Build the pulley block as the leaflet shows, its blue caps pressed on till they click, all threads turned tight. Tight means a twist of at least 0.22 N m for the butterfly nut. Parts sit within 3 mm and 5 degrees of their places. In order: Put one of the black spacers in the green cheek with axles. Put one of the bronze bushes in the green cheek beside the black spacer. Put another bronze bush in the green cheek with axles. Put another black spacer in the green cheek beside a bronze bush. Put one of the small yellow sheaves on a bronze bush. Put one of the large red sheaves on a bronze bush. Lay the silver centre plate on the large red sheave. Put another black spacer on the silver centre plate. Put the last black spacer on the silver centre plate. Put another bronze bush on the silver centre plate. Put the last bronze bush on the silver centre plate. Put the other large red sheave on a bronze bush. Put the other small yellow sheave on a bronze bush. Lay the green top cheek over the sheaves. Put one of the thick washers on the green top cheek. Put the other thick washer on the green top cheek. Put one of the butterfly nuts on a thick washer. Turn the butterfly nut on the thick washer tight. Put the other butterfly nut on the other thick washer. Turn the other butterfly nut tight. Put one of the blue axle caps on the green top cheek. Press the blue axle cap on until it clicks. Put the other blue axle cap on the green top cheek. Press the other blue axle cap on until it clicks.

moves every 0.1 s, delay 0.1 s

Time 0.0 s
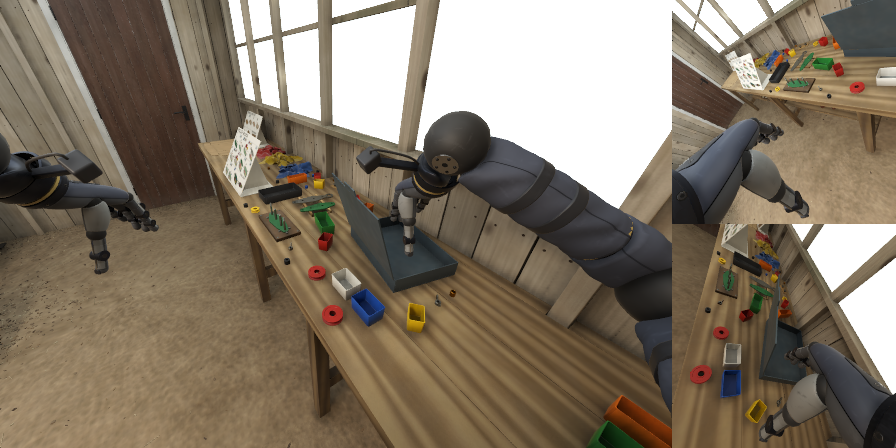C532 R532570355500600500502500600096t515488623i521606624m504606625r487607622l472604602e599558304 L409567341500600500498500400096t515512623i521394624m504394625r487393622l472396602e366566266 E501532

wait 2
Li501500500r500511501l500502501
Li502500500m501500500r500542494l502524507
Lm502500500r502564467l506554496
Li502500500r503552448l507562468
Lr502524453l504539454
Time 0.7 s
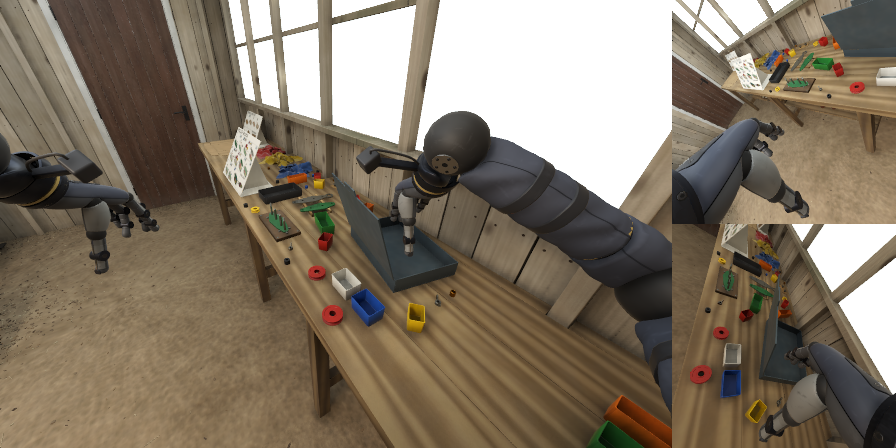C532 R532570355500600500502500600096t515488623i521606624m504606625r487607622l472604602e599558304 L409567341500600500498500400096t515512623i523395624m505394625r488436614l474422609e366566266 E501532

Ll502512463
Lr500500493l500499483
Lr500500498
Lr500500498
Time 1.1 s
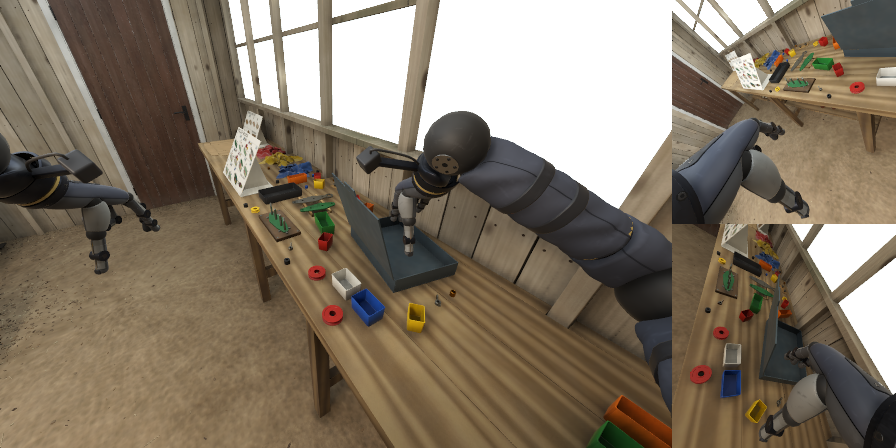C532 R532570355500600500502500600096t515488623i521606624m504606625r487607622l472604602e599558304 L409567341500600500498500400096t515512623i524395624m506394625r490460568l478461562e366566266 E501532

Ri501500500r500489501l500498501 Ll501500499
Ri502500500m501500500r500458494l502476507
Rm502500500r502436467l506446496
Rm502500500r503448447l507438468
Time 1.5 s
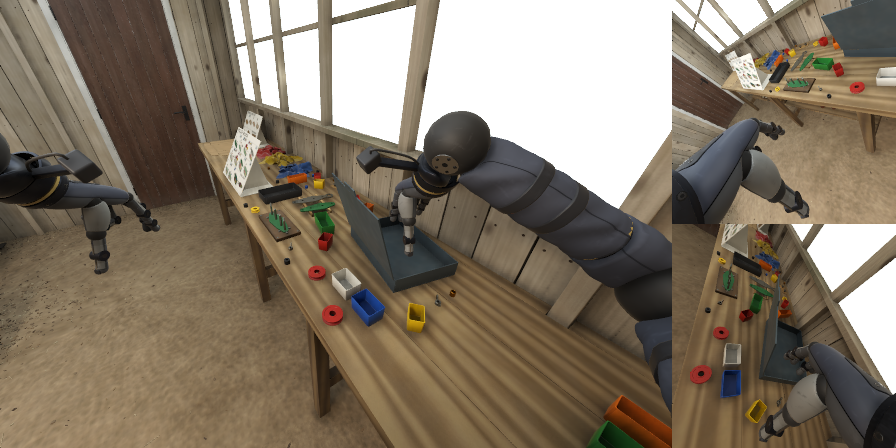C532 R532570355500600500502500600096t515488623i522605624m504606625r487578620l473590608e599558304 L409567341500600500498500400096t515512623i524395624m506394625r490460566l479461560e366566266 E501532

Ri501500500r502475456l504461454
Rl502488462
Rl500500484
Rr500501495l501500495
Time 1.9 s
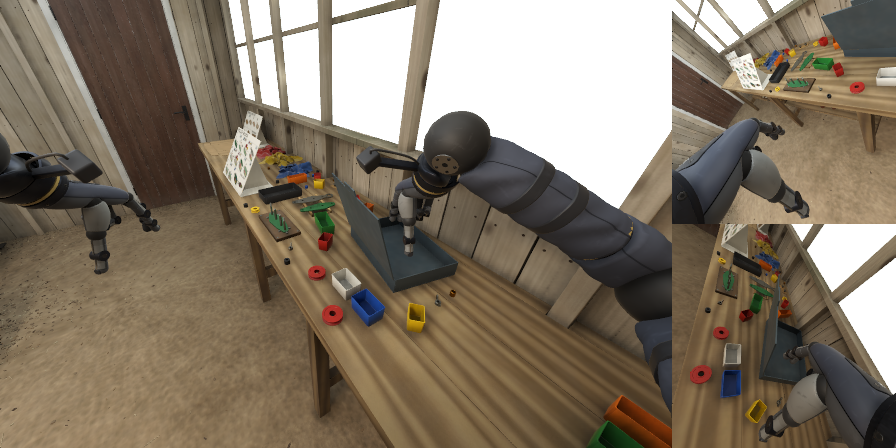C532 R532570355500600500502500600096t515488623i524605624m506606625r490539571l478539563e599558304 L409567341500600500498500400096t515512623i524395624m506394625r490460566l479461560e366566266 E501532

B500500503
B500500512
Rl500501499 B500500524
L498500499 B500500537
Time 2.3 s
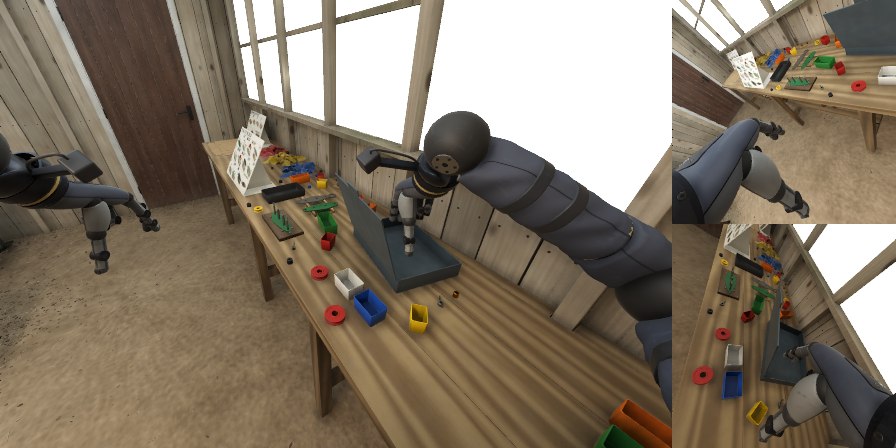C532 R532570355500600500502500600096t515488623i524605624m506606625r490540567l479538560e599558303 L408567341500600500498500400096t515512623i524395624m506394625r490460566l479461560e366566268 E501532

R497500500 B500500548
L498500499 B500500557
L499500499 B500500564
B500500570
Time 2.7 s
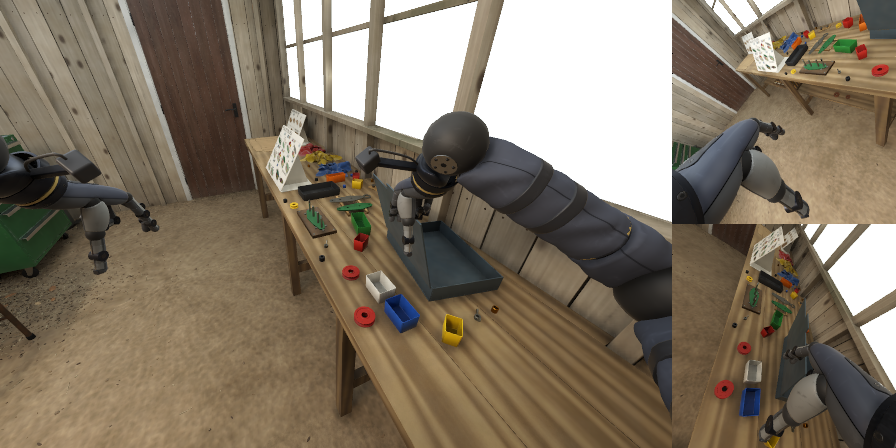C532 R532570355500600500502500600096t515488623i524605624m506606625r490540566l479539560e601558302 L408567341500600500498500400096t515512623i524395624m506394625r490460566l479461560e368566269 E501532

R500499499 B500500575
R499499499 L499500499 B500500578
B500500579
B500500577
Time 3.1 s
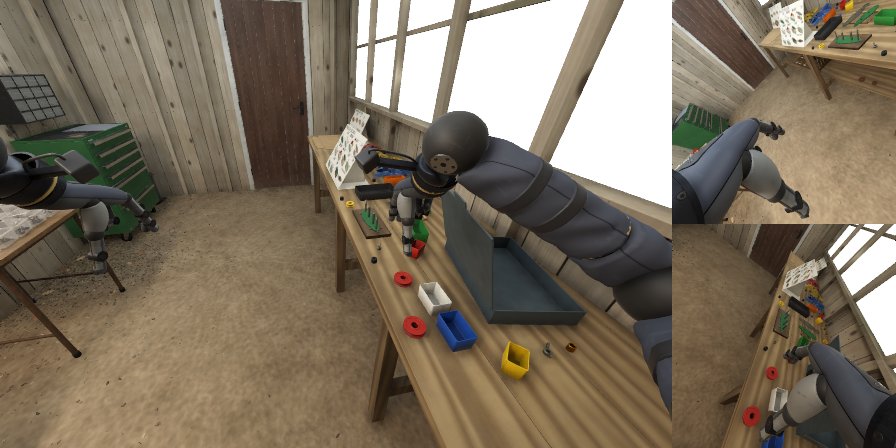C532 R531570355500600500502500600096t515488623i524605624m506606625r490540566l479539560e601558301 L408567340500600500498500400096t515512623i524395624m506394625r490460566l479461560e368566270 E501532

B500500574
B500500569
B500500562
R501500500 L501499500 B500500553
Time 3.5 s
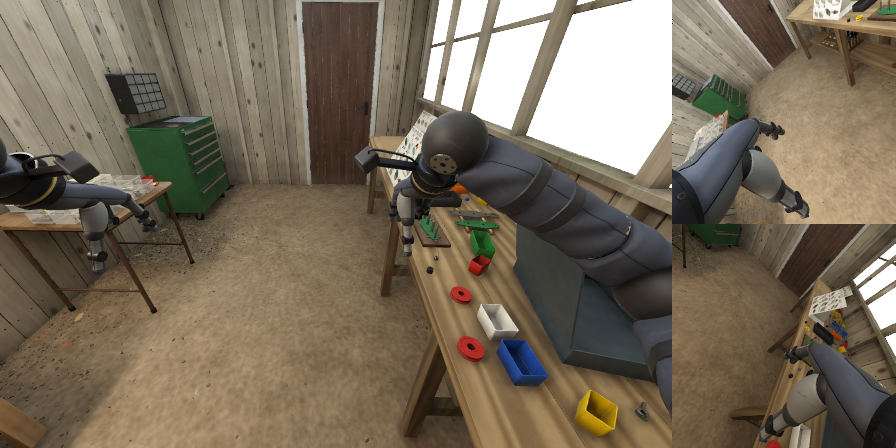C532 R531570355500600500502500600096t515488623i524605624m506606625r490540566l479539560e601558302 L408567340500600500498500400096t515512623i524395624m506394625r490460566l479461560e367566269 E501532

B500500543
R502500500 L502500501 B500500533
B500500521
B500500509
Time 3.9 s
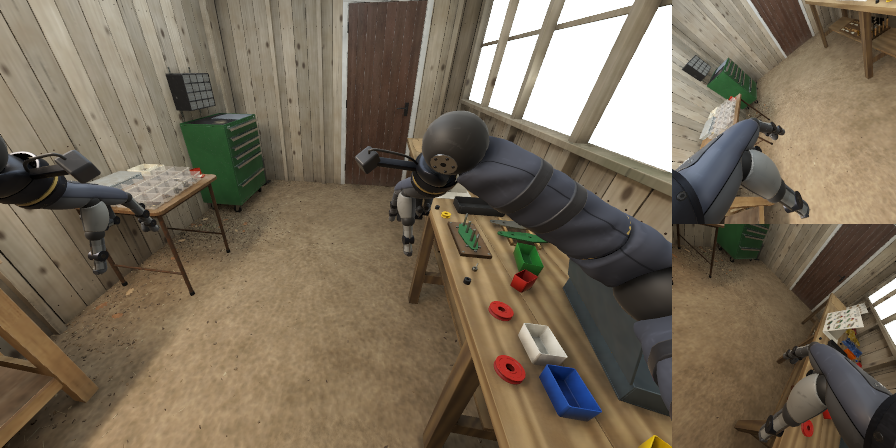C532 R532570355500600500502500600096t515488623i524605624m506606625r490540566l479539560e599558303 L408567341500600500498500400096t515512623i524395624m506394625r490460566l479461560e367566267 E501532

R502500500 L502499500 B502500501
B507500499
L501500501 B513500499
B519500500
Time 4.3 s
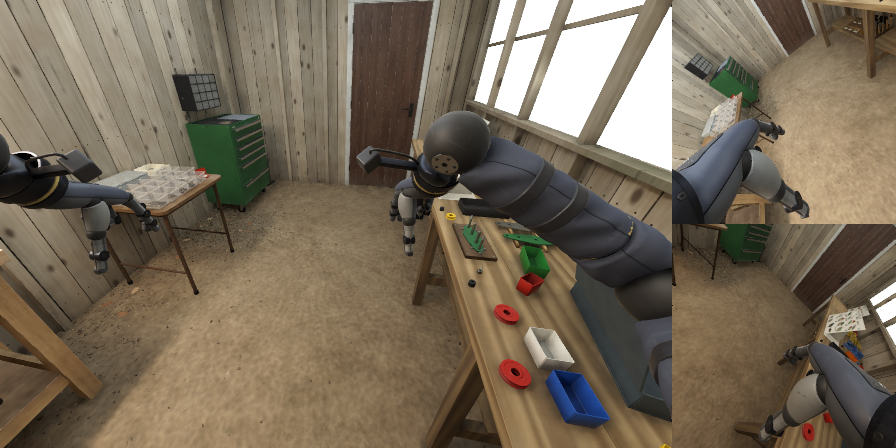C532 R532569355500600500502500600096t515488623i524605624m506606625r490540566l479539560e599558304 L408566341500600500498500400096t515512623i524395624m506394625r490460566l479461560e366566266 E501532

B525500500
R500501501 B530500500
B535500500
B539500500
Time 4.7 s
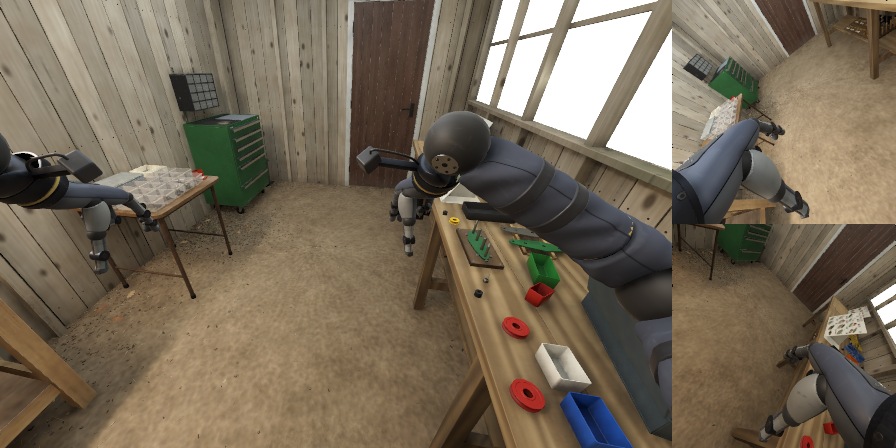C532 R532570355500600500502500600096t515488623i524605624m506606625r490540566l479539560e599558302 L409567341500600500498500400096t515512623i524395624m506394625r490460566l479461560e366566265 E501532

B544500500
B549500500
B554500500
B557500500
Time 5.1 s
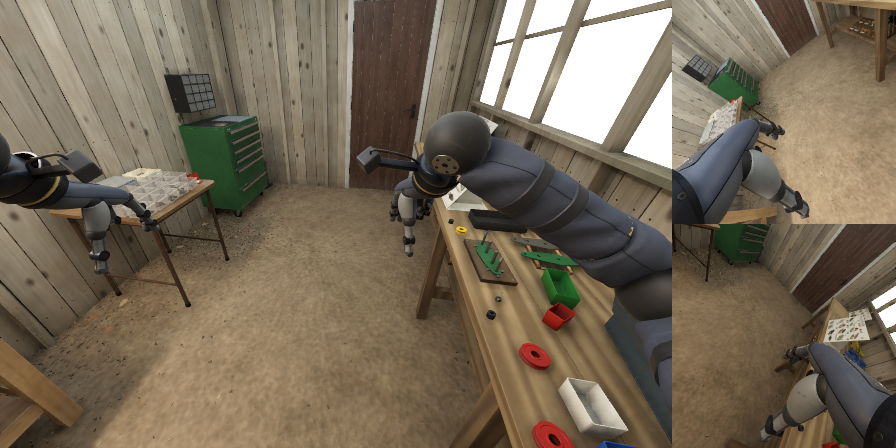C532 R532570355500600500502500600096t515488623i524605624m506606625r490540566l479539560e599558302 L409567341500600500498500400096t515512623i524395624m506394625r490460566l479461560e366566264 E501532

B560500500
B564500501
B567500501
B569500500
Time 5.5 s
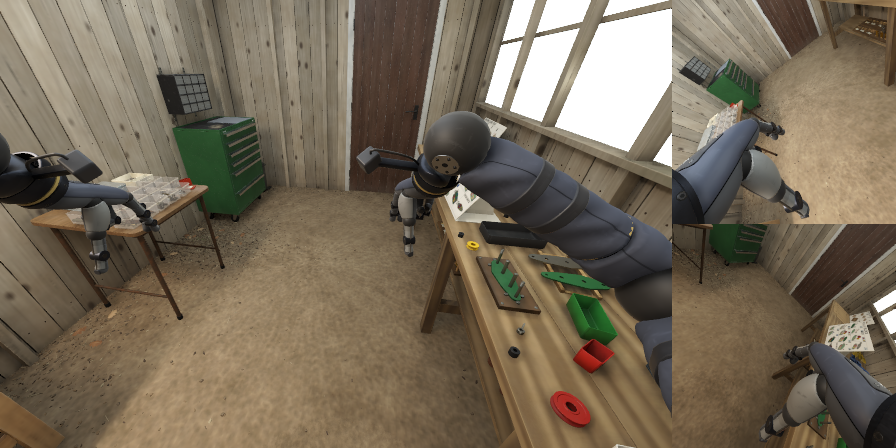C532 R532570355500600500502500600096t515488623i524605624m506606625r490540566l479539560e599558301 L408567341500600500498500400096t515512623i524395624m506394625r490460566l479461560e366566263 E501532

B571500500
B573500500
B574500500
B574500500
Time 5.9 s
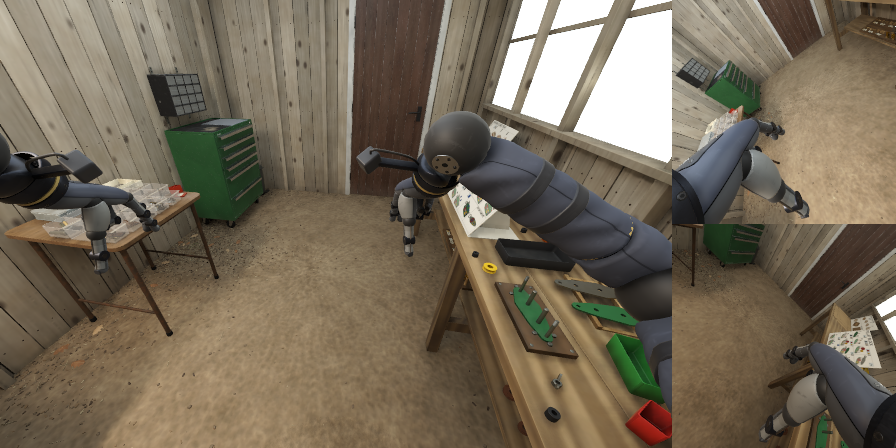C532 R532570355500600500502500600096t515488623i524605624m506606625r490540566l479539560e599558300 L408567341500600500498500400096t515512623i524395624m506394625r490460566l479461560e366566262 E501532

B575500500
B575500500
B574500500
B573500500
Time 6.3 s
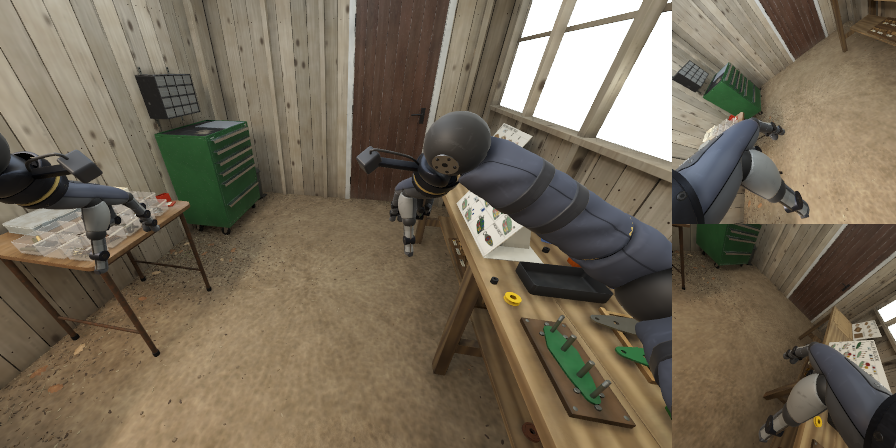C532 R532570355500600500502500600096t515488623i524605624m506606625r490540566l479539560e599558304 L408567341500600500498500400096t515512623i524395624m506394625r490460566l479461560e366566266 E501532

B572500500
B570500501
B567500501
B565500500
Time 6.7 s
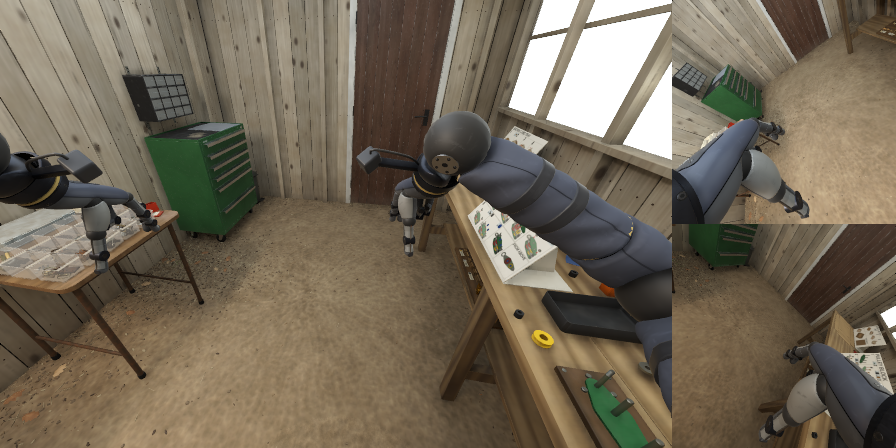C532 R532570355500600500502500600096t515488623i524605624m506606625r490540566l479539560e599558300 L408567341500600500498500400096t515512623i524395624m506394625r490460566l479461560e366566263 E501532

B562500500
B559500500
B555500500
B551500500
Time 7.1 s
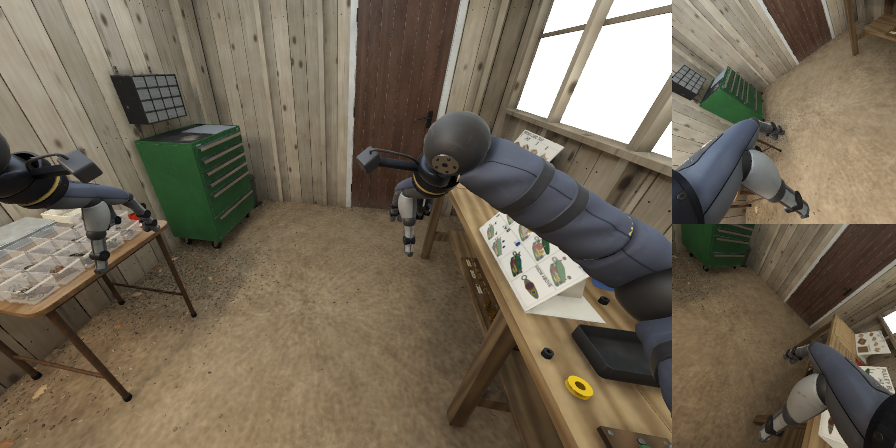C532 R532570355500600500502500600096t515488623i524605624m506606625r490540566l479539560e599558301 L408567341500600500498500400096t515512623i524395624m506394625r490460566l479461560e366566263 E501532

B546500500
B541500500
B537500500
B532500500
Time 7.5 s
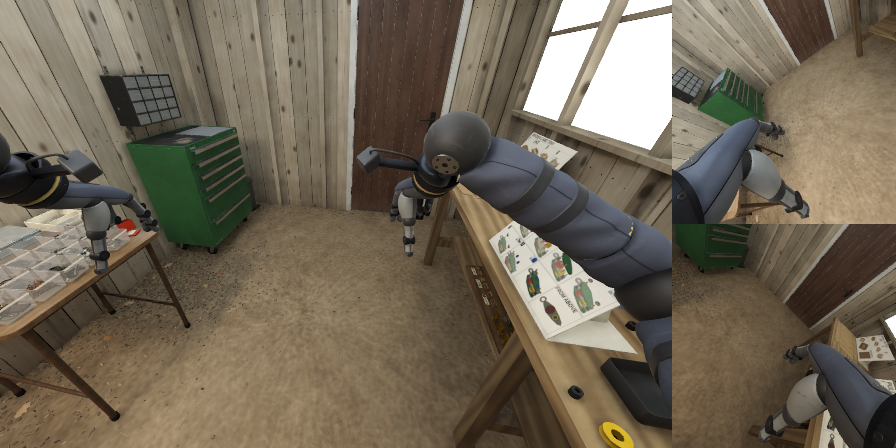C532 R532570355500600500502500600096t515488623i524605624m506606625r490540566l479539560e599558302 L408567341500600500498500400096t515512623i524395624m506394625r490460566l479461560e366566264 E501532

B526500500
B521500500
B516500500
B510500500
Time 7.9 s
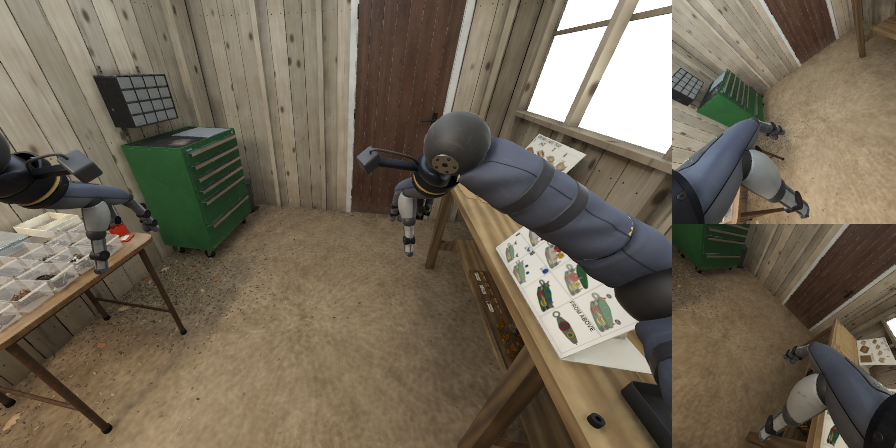C532 R532570355500600500502500600096t515488623i524605624m506606625r490540566l479539560e599558303 L408567341500600500498500400096t515512623i524395624m506394625r490460566l479461560e366566265 E501532

hold
B500500497
B500500489
B500500480
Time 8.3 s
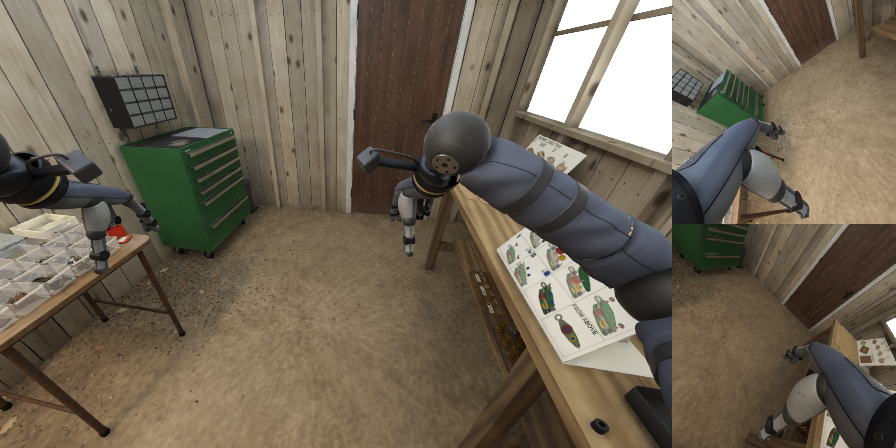C532 R532570355500600500502500600096t515488623i524605624m506606625r490540566l479539560e599558304 L409567341500600500498500400096t515512623i524395624m506394625r490460566l479461560e366566266 E501532

L502500502 B500500471
R502501501 B500500463
R502500500 B500500456
B500500449
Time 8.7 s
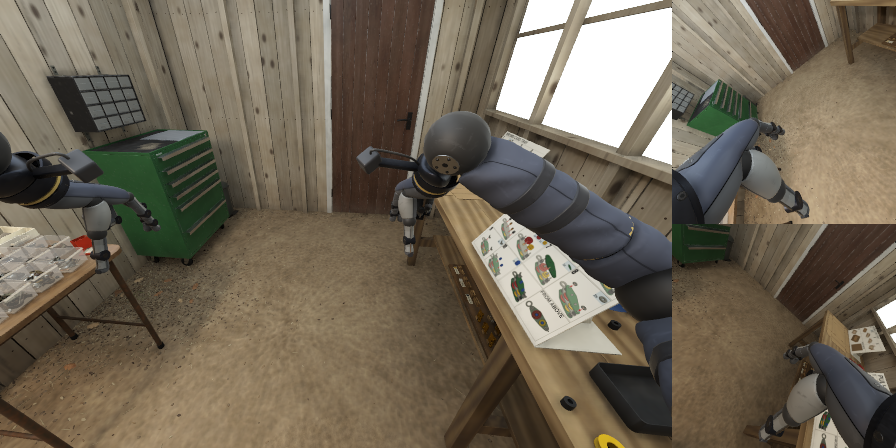C532 R532570355500600500502500600096t515488623i524605624m506606625r490540566l479539560e598558305 L409567341500600500498500400096t515512623i524395624m506394625r490460566l479461560e366566264 E501532

R501499499 B500500443
L501500500 B500500437
R501500500 L502500501 B500500431
B500500426
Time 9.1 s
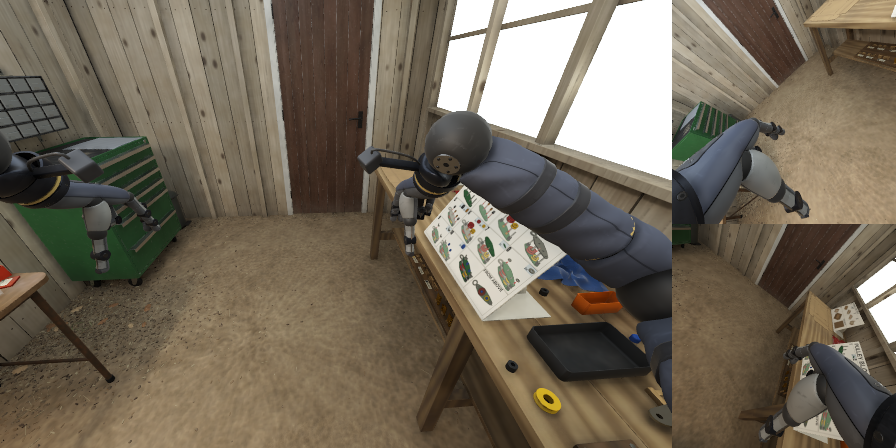C532 R532570355500600500502500600096t515488623i524605624m506606625r490540566l479539560e597558306 L409567341500600500498500400096t515512623i524395624m506394625r490460566l479461560e365566263 E501532

B500500423
R501500499 B500500421
B500500418
B500500417
